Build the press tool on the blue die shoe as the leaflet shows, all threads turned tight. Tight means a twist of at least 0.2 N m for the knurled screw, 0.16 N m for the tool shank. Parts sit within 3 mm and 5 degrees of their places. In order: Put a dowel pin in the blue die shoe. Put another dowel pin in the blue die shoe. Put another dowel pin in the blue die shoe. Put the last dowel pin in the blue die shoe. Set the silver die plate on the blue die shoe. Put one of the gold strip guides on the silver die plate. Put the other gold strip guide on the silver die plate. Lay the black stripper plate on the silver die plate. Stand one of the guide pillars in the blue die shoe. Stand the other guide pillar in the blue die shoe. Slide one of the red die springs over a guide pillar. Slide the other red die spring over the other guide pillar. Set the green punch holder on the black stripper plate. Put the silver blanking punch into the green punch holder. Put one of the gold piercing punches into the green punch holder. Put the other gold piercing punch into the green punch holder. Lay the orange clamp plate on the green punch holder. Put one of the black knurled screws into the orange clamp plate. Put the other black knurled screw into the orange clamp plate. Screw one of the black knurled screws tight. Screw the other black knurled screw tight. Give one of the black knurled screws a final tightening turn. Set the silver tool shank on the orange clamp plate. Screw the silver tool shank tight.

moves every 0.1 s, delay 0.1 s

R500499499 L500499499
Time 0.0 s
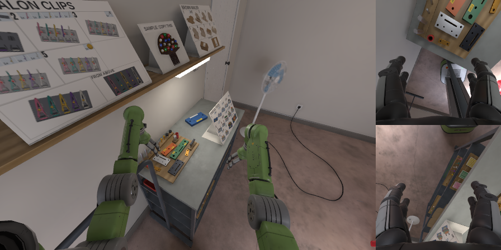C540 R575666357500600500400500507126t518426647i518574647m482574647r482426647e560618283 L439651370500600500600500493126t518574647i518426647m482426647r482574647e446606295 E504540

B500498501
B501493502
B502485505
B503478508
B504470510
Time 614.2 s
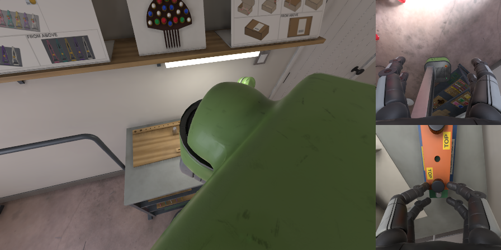C552 R579675410500600500500500600033t518475647i518524647m482525647r482476647e545607340 L425648106500600500418500557126t518574647i518426647m482426647r482574647e455610172 E440552

R496498507501440500500
R494498506501440500500
R493498505500440500500
R492499504500440500500
R491499502500440500500
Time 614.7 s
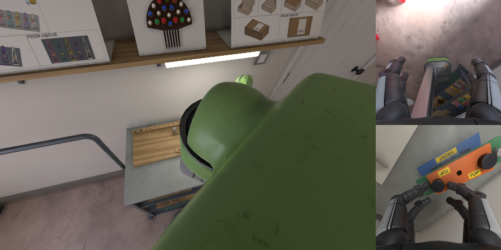C552 R576674414500600499410500544033t518475647i518524647m482525647r482476647e545600344 L425648106500600500418500557126t518574647i518426647m482426647r482574647e455610172 E440552

R491499500500441500500
R491498498501440500500
R491499495501440500500
R492499493500440500500
R493499492500440500500
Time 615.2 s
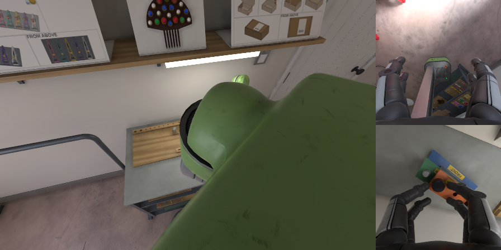C552 R572674413500600500421500439033t518475647i518524647m482525647r482476647e542602343 L425648106500600500418500557126t518574647i518426647m482426647r482574647e455610172 E440552

R495500491500440500500
R497500491500440500500
R499499490500440500500
R501499490500440500500
R503499490500440500500
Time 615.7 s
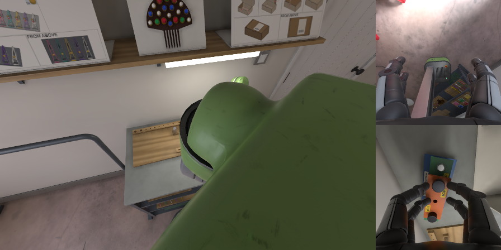C552 R570674409500600500508500400033t518475647i518524647m482525647r482476647e540605339 L425648106500600500418500557126t518574647i518426647m482426647r482574647e455610172 E440552

R505499491500440500500
R506499492500440500500
R507499494500440500500
R508499497500440500500
R509499499500440500500
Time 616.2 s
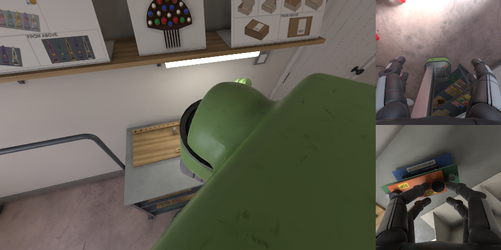C552 R573674406500600500593500464033t518475647i518524647m482525647r482476647e540604336 L425648106500600500418500557126t518574647i518426647m482426647r482574647e455610172 E440552

R507499500500453500500t500506500i500495500m500494500r500506500
R503499499500477500500t500512500i500489500m500489500r500511500
Ri500488500m500488500r500512500
Rt500503498i500495498m500495498r500505498
R500499499t500506496i500490495m500493496r500507496
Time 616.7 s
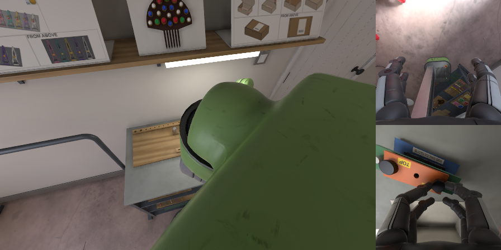C552 R576674405500600500596500528021t518482648i518519648m482515647r482485647e542601337 L425648106500600500418500557126t518574647i518426647m482426647r482574647e455610172 E440552

Rt500511494i500483492m500489494r500511494
R498499499500513500500m500489495
R494498499500537500500t500513496i500483494m500491497r500509497
R491498500501554500500
R491498501501560499500
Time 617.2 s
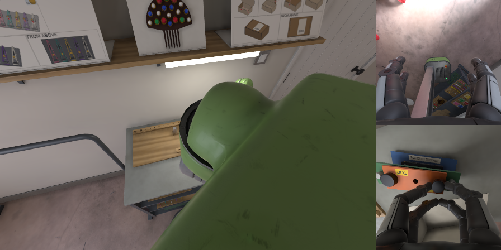C552 R574675405500600500600500492020t518482646i518518646m482506642r482494642e541602336 L425648106500600500418500557126t518574647i518426647m482426647r482574647e455610172 E440552

R492498503500560500500
R493499505500560500500
R494498507500561500500
R496498507500560500500
R498498508500560500500
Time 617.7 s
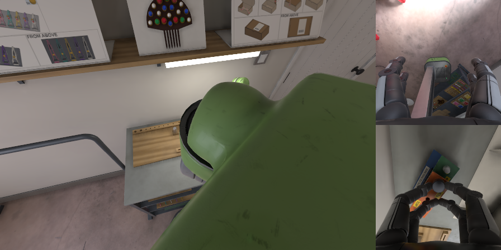C552 R570675408500600500537500407020t518483647i518519646m482506643r482494643e540606337 L425648106500600500418500557126t518574647i518426647m482426647r482574647e455610172 E440552

R500498508500560500500
R502498508500561499500
R504498507500561499500
R505498506501560500500
R506498504501560500500
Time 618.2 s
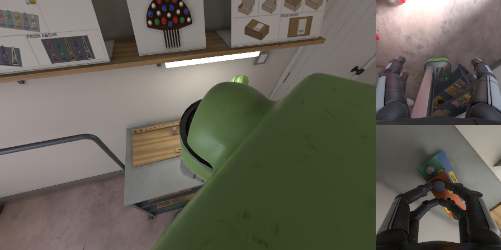C552 R571675413500600499433499426020t518483647i518519647m482506643r482494643e541604342 L425648106500600500418500557126t518574647i518426647m482426647r482574647e455610172 E440552

R508498503500560500500
R508498501500560500500
R508498499500560500500
R508498497500561500500
R508498495500561500500
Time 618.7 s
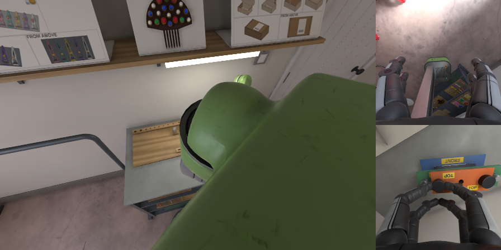C552 R576675414499600500404500527020t518483647i518519647m482506643r482494643e544601344 L425648106500600500418500557126t518574647i518426647m482426647r482574647e455610172 E440552

R507498494500560500500
R505498493500560500500
R503498491500560500500
R502498490500561500500
R500498490500561500500
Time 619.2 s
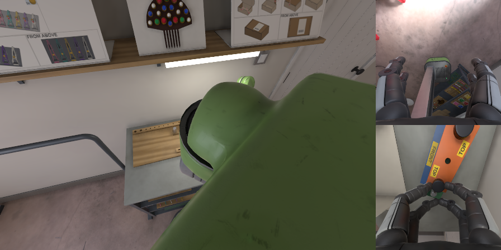C552 R579675410500600500482500598020t518483647i518518647m482506643r482494643e545605342 L425648106500600500418500557126t518574647i518426647m482426647r482574647e455610172 E440552

R498498491500560500500
R496498491500560500500
R496498493500547500500
R497498497500523500500
R499498499500506500500
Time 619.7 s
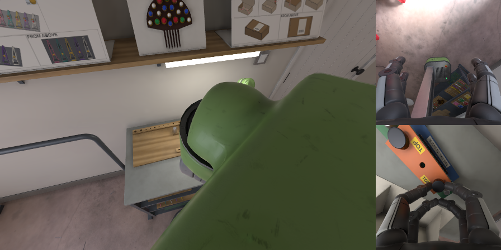C552 R578675406500600500571500570020t518483647i518518647m482506643r482494643e543612337 L425648106500600500418500557126t518574647i518426647m482426647r482574647e455610172 E440552

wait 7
Rt500506498i500491497m500497499r500502499
Rt500501500i500499500m500499500r500501500
Rt500499500i500501500m500501500r500499500
Rt500499500i500502500m500502500r500498500
Rt500498500i500502500m500503500r500498500
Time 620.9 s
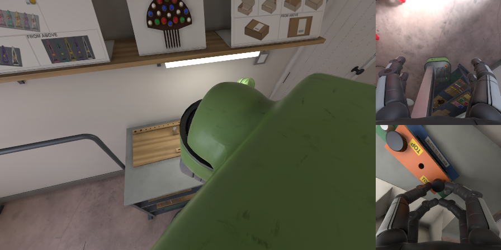C552 R578674407500600500572500569023t518480648i518520647m482507643r482493643e543612337 L425648106500600500418500557126t518574647i518426647m482426647r482574647e455610172 E440552

Rt500498499i500503500m500503500r500497500
Rt500494499i500506500m500511502r500489502
Rt500496499i500504500m500512503r500487503
Ri500502500m500512503r500488503
Rm500508502r500492502
R501499500500487500500
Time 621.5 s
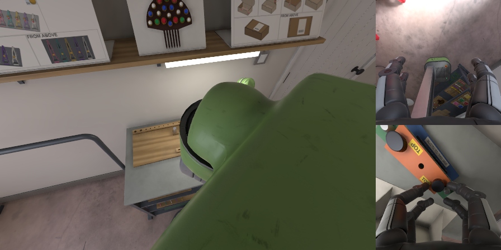C552 R578674406500600500572500569034t518475646i518525647m482520645r482481645e543612337 L425648106500600500418500557126t518574647i518426647m482426647r482574647e455610172 E440552

R503499504500463500500
R504499507500446500500r500498500
R502499507500441500500m500501500
R501499508500440500500
R498498509500440500500
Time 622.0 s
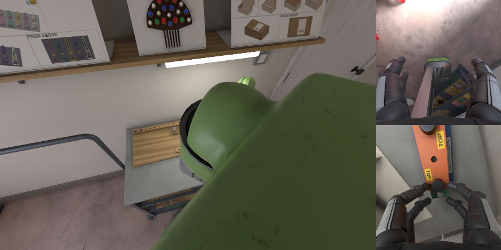C552 R579675409500600500512500599034t518475646i518525647m482524646r482476646e545607340 L425648106500600500418500557126t518574647i518426647m482426647r482574647e455610172 E440552

R496498508500440500500
R494499506500440500500
R493499505501440500500
R492499504501440500500
R491499502500440500500
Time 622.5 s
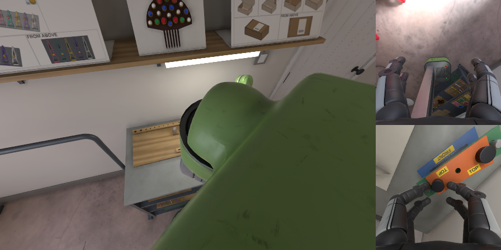C552 R577674413500600500416500555034t518475646i518525647m482524646r482475646e545601344 L425648106500600500418500557126t518574647i518426647m482426647r482574647e455610172 E440552

R490499499499440500500
R491499498500440500500
R492499496500440500500
R492499494500440500500
R493499492500440500500
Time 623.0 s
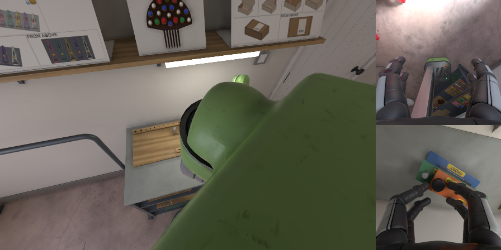C552 R572674414500600500414500449034t518475646i518525647m482524646r482475646e542602343 L425648106500600500418500557126t518574647i518426647m482426647r482574647e455610172 E440552

R495499491500439500500
R497499490500439500500
R499499490500440500500
R501500490500440500500
R503499491500440500500
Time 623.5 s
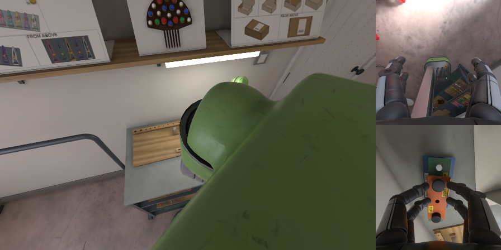C552 R570674409501600500508500400034t518475646i518525647m482524646r482475646e540606339 L425648106500600500418500557126t518574647i518426647m482426647r482574647e455610172 E440552

R505499491500440500500
R506499492500440500500
R507500494499440500500e504489499 Le500501500
R508499496500440500500
R509499498500440500500e503495500 Le501496501
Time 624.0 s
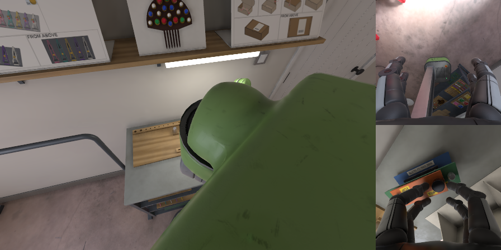C552 R572674406500600500588500453034t518475646i518525647m482524646r482475646e540605336 L425648106500600500418500557126t518574647i518426647m482426647r482574647e455611172 E440552

R507500499500453500500t500505500i500494499m500495500r500505500
R504498501500477500500t500511500i500488499m500489500r500510500
R500499500500494500500t500512500i500488500m500489500r500511500
R499499499t500501499i500497499m500498499r500502499
Rt500504497i500492496m500495497r500505497
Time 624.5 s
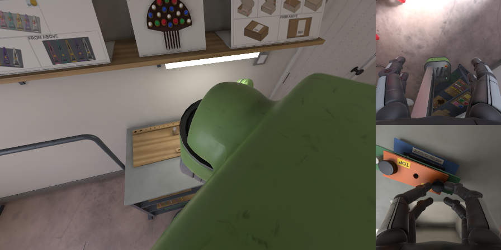C552 R576675406500600500596500528021t518481647i518518647m482517647r482483646e542603337 L425649106500600500418500557126t518574647i518426647m482426647r482574647e455610172 E440552

Rt500508495i500485493m500490495r500510495
R498499499500514500500t500510496i500483493m500488495r500512495
R494498499500537500500t500511496i500482493m500489496r500511496
R491498499500554500500t500512496i500483494m500494498r500506498
R490498501500559500500
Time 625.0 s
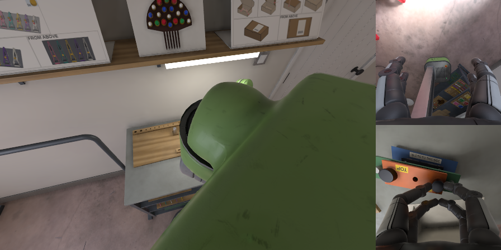C552 R575675405500600500599500513020t518481646i518517646m482507642r482493642e541605336 L425649106500600500418500557126t518574647i518426647m482426647r482574647e455610172 E440552

R491498503500560500500
R492498505500560500500
R494499507500560500500e498497505 Le500501500
R496499508501560499500e499497507
R497498508500560499500e500496507
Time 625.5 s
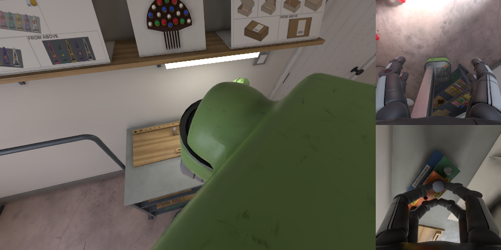C552 R571675407500600499557500418020t518482646i518518646m482506642r482493642e540607338 L425649106500600500418500557126t518574647i518426647m482426647r482574647e455611172 E440552

R499498508500560500500
R502499509501561500500
R504498508501561500500
R505498506500560500500
R507498505500560500500
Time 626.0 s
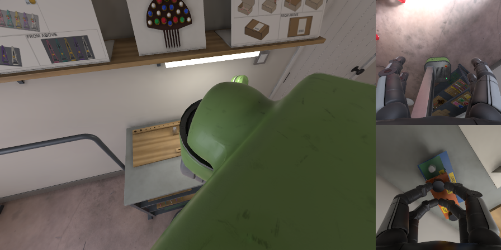C552 R571674412500600500442500419020t518482646i518518646m482506642r482493642e541604342 L425648106500600500418500557126t518574647i518426647m482426647r482574647e455610172 E440552

R508498504500560499500
R508498502500560499500i500482492
R509498499500560500500
R509498497501560500500
R508498495500561499500
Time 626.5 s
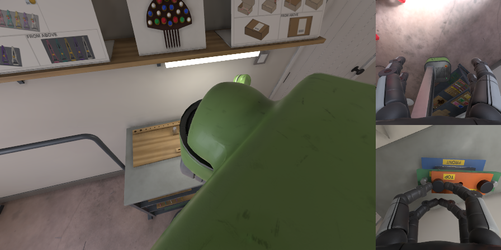C552 R575674414500600499401500516020t518482646i518518646m482506642r482493642e544600345 L425648106500600500418500557126t518574647i518426647m482426647r482574647e455610172 E440552

R507498493500561500500
R506498493500560500500
R504498491500560500500
R502498490500560500500
R500498490500560500500
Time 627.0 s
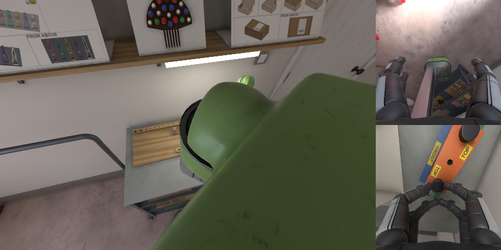C552 R579675411500600500472500596020t518482646i518518646m482506642r482493642e545604342 L425648106500600500418500557126t518574647i518426647m482426647r482574647e455610172 E440552

R498498490500560500500
R496498491500560500500
R496498493500547500500
R497498496500524500500
hold
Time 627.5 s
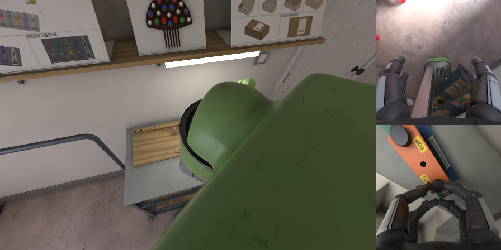C552 R578675407500600500568500573020t518482646i518518646m482506642r482493642e543611337 L425648106500600500418500557126t518574647i518426647m482426647r482574647e455610172 E440552

hold
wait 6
Rt500506498i500491497m500498499r500502499
Rt500499500i500499500m500499500r500501500
Ri500501500m500501500r500499500
Rt500499500i500502500m500502500r500498500
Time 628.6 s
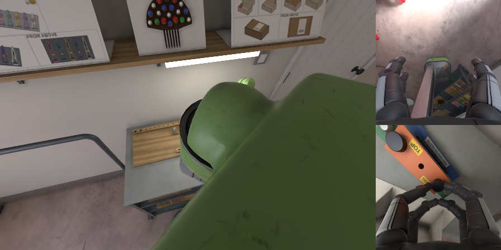C552 R578674406500600500573500569022t518480646i518519647m482507642r482493642e543611337 L425648106500600500418500557126t518574647i518426647m482426647r482574647e455610172 E440552

Rt500498500m500503500r500497500
Rt500497500i500502500m500503500r500497500
Rt500495500i500504500m500511502r500490502
Rt500497500i500504500m500512503r500488503
Rm500512503r500488503
Rm500508503r500492503
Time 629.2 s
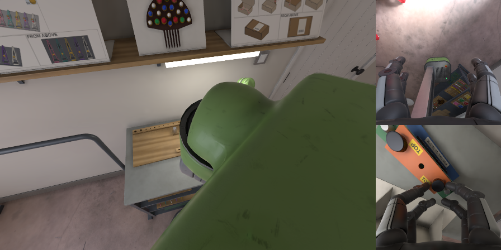C552 R578674407500600500573500569031t518475647i518523647m482516644r482484644e543611337 L425648106500600500418500557126t518574647i518426647m482426647r482574647e455610172 E440552

R501499500500487500500
R503499504500463500500m500503501
R504499507500446500500r500499500
R503499508500441500500r500499500
R501499508501440500500
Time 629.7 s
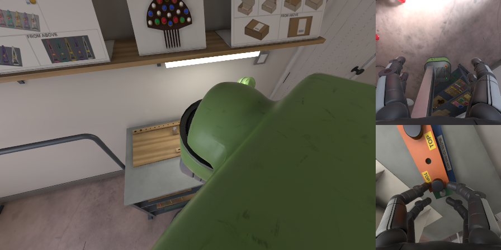C552 R579674408500600500534500594033t518475647i518524647m482524647r482476647e544608340 L425648106500600500418500557126t518574647i518426647m482426647r482574647e455610172 E440552

R498498508501439500500
R496498507500440500500
R494498507500440500500
R493499506500440500500
R492499504500440500500
